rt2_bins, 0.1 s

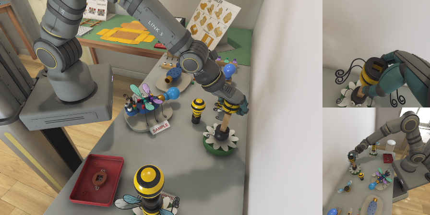R 562 -200 201, 28 25 -93, 66 -75 0, 45, tips 13 9 104, 20 66 105, 5 66 105. Base. Camera 286 -567 594, 11 71 -70, 99 -16 -2

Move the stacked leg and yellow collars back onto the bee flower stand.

0 128 128 128 128 128 128 162 128 128 128 128 128 128 128 128 128 128 128 128
